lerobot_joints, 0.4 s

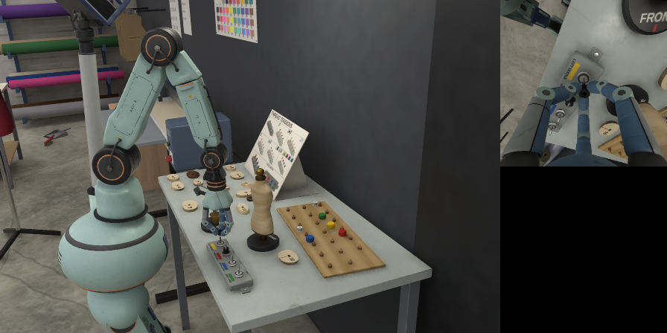R joints 24 19 143 6 15 -30, 266 -120 76, -1 1 -100, 100 -1 -1, 12, tips 0 -12 146, 12 8 146, -14 8 146. Torso joints 321. Base. Camera -75 -1384 782, 32 88 -35, 93 -35 -5
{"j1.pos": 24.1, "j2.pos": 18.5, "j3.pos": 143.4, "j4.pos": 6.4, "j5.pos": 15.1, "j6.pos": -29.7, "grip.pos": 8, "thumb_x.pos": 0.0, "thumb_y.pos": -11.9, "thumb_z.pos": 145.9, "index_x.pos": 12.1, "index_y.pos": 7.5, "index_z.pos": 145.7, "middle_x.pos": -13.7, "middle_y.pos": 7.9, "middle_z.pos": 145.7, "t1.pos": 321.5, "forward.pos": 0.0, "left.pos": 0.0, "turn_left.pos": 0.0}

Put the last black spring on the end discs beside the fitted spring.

{"j1.pos": 24.0, "j2.pos": 18.9, "j3.pos": 143.4, "j4.pos": 6.5, "j5.pos": 14.6, "j6.pos": -29.6, "grip.pos": 0, "thumb_x.pos": 0.0, "thumb_y.pos": -0.3, "thumb_z.pos": 140.0, "index_x.pos": -2.7, "index_y.pos": 0.0, "index_z.pos": 137.6, "middle_x.pos": 2.2, "middle_y.pos": -0.1, "middle_z.pos": 136.7, "t1.pos": 321.5, "forward.pos": 0.2, "left.pos": -0.1, "turn_left.pos": 0.0}
